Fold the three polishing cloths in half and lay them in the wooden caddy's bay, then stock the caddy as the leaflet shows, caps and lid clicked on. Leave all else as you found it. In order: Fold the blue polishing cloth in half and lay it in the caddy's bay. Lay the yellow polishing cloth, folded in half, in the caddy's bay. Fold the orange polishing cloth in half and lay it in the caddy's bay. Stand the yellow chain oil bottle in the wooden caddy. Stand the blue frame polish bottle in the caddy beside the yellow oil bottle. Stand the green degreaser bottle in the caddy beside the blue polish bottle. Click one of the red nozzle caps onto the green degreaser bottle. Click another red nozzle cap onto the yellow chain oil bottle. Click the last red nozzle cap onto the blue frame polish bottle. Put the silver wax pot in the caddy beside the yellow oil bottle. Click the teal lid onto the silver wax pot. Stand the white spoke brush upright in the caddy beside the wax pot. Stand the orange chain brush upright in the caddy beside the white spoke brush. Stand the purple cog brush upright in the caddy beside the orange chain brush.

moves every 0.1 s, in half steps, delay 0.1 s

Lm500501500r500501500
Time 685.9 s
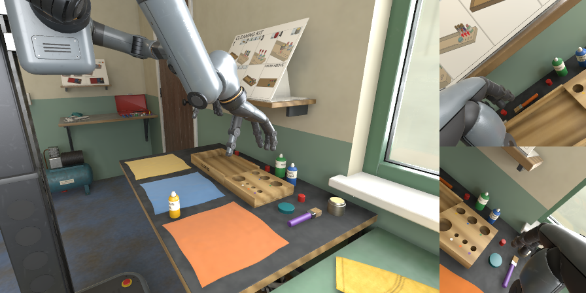C517 R517545398501600500584500555096t517487622i529606624m506607625r482607621e455435337 L485536486500600500416500445096t517513622i529394623m506393625r482393621e407467538

R488508510t500506502i499494501m500494500r501494500 L491510496t500495502i499506501m500506500r501506500
R469520522500502500500t500511502i499489501m500488500r501488500 L476526489500502500500t500489502i499511501m500512500r501511500
R455530531t500512501i499488501m500488500r501488500 L464536484i499512501m500512500r501512500
R450532535500502500500t500512500i499488500m500488500r501489500 L461538484500502500500t500489500i499512500m500512500r501512500
R450530535500502500500t500510500i499488500m500488500r501488500 L462538484500502500500t500490500i499512500m500512500r501512500
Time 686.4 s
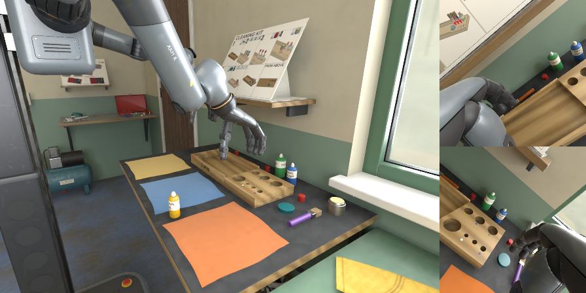C517 R510550403500600500584500554079t517499624i528594625m506595625r483594621e453443333 L480542483500600500416500446080t517502624i528406625m506405625r483406621e406469539

R450530535500502500500t500511500i499489500m500488500r501488500 L462540484500504500500t500490500i499511500m500512500r501512500
R452532535500502500500t500503500i500500499m500497500r501494500 L462540484t500489500i500505500m500510500r501510500
R454532533500502500500t500512500i500495500m500498500r500496500 L464538484500502500500t500491500i500505500m500505500r500505500
R452530533500502500500t500501500i500497500m500497500 L464538484500502500500t500498500m500501500r500503500
R452530533500502500500t500503500i499495500m500495500r500496500 L462538484500502500500t501486498i499512499m500505499
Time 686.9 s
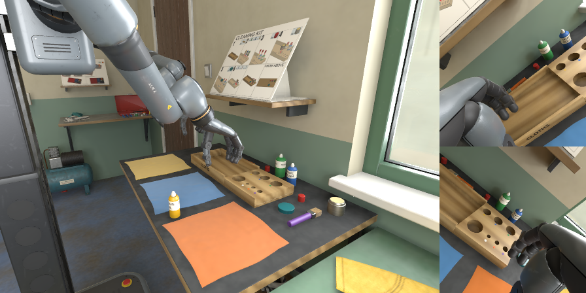C517 R497559412500600499586500552054t517513624i527582625m506584625r484582621e449460329 L469553479500600500414500448050t517487624i527419625m506420625r484420621e404474539

R452532533502502500500t500501500m500499500 L462540484500502500500t500498500i500502500m500502500
R452530533502502500500t501518497i499491499m500496499 L462538484500504500500t500488498i500506499m500505499e489528496
R452532533500504500500t500501500i500499500m500498500 L464538484t499505500i500496500m500499500
R454532533t500506499i500496500m500495500 L464540486500502500500i500496500e498518491
R459534528500502500500t499493501i500504501m500500501 L466542487500502500500e511504488
